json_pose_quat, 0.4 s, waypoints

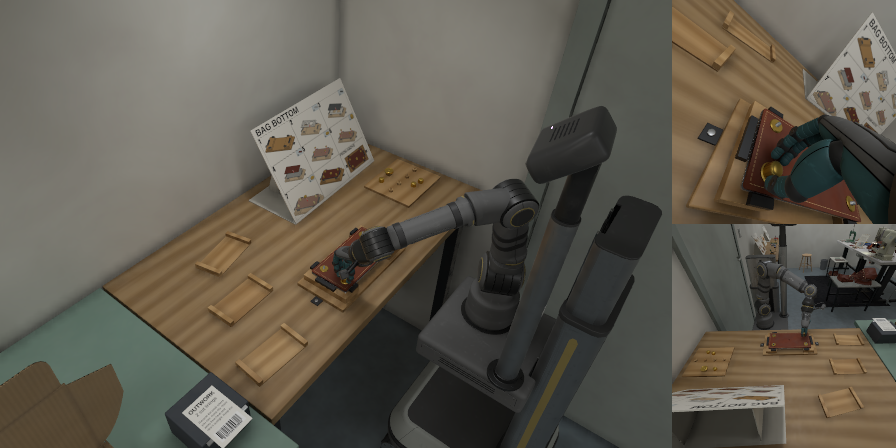R 358 272 58, 0 0 -100, 93 -37 0, 19, tips 10 24 104, 21 53 105, 6 56 106. Base. Camera -179 1008 1006, 46 -60 -65, -79 -62 1
{"arm": {"position": [0.358, 0.272, 0.058], "rotation": [0.000, -0.827, -0.562, 0.000], "gripper": 0.019, "thumb": [0.010, 0.024, 0.104], "index": [0.021, 0.053, 0.105], "middle": [0.006, 0.056, 0.106]}, "base": [0.000, 0.000, 0.000]}

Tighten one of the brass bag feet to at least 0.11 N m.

{"arm": {"position": [0.357, 0.273, 0.057], "rotation": [0.000, -0.792, -0.610, -0.001], "thumb": [0.012, 0.023, 0.104], "index": [0.021, 0.055, 0.106], "middle": [0.006, 0.057, 0.106]}}
